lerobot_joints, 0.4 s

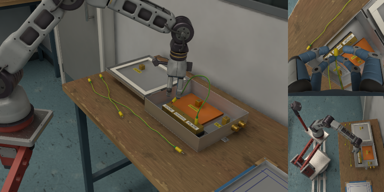R joints 81 37 78 0 67 -84, 376 -628 144, -1 4 -100, 100 4 -1, 30, tips 18 -23 130, 18 23 131, -18 8 146, -18 -8 146. Torso joints 404. Base. Camera -618 -659 758, 84 12 -54, 15 -99 2
{"j1.pos": 81.5, "j2.pos": 37.0, "j3.pos": 78.1, "j4.pos": -0.4, "j5.pos": 67.2, "j6.pos": -83.7, "grip.pos": 24, "thumb_x.pos": 18.4, "thumb_y.pos": -22.5, "thumb_z.pos": 130.3, "index_x.pos": 18.4, "index_y.pos": 23.2, "index_z.pos": 130.8, "middle_x.pos": -18.4, "middle_y.pos": 8.1, "middle_z.pos": 146.1, "ring_x.pos": -18.4, "ring_y.pos": -8.5, "ring_z.pos": 146.1, "t1.pos": 403.9, "forward.pos": 0.0, "left.pos": 0.0, "turn_left.pos": 0.0}

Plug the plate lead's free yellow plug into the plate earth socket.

{"j1.pos": 80.1, "j2.pos": 38.9, "j3.pos": 73.7, "j4.pos": -4.4, "j5.pos": 58.4, "j6.pos": -68.6, "grip.pos": 24, "thumb_x.pos": 18.4, "thumb_y.pos": -22.7, "thumb_z.pos": 129.9, "index_x.pos": 18.4, "index_y.pos": 22.6, "index_z.pos": 131.3, "middle_x.pos": -18.4, "middle_y.pos": -14.9, "middle_z.pos": 133.1, "ring_x.pos": -18.4, "ring_y.pos": 14.9, "ring_z.pos": 133.5, "t1.pos": 403.9, "forward.pos": 0.0, "left.pos": 0.0, "turn_left.pos": 0.0}
